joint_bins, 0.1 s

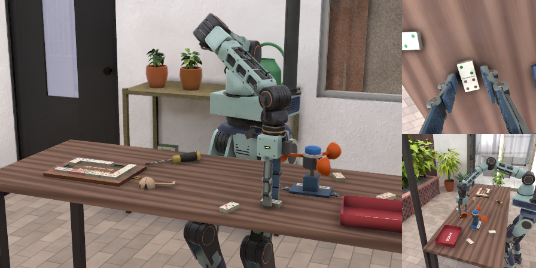R joints -11 70 53 78 -59 61 -25, 479 387 29, 0 0 -100, -99 -16 0, 46. Torso joints 386. Base. Camera 1825 1140 590, -78 -58 -24, -60 80 0

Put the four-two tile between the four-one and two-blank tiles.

128 128 128 128 128 128 128 11 128 128 128 128
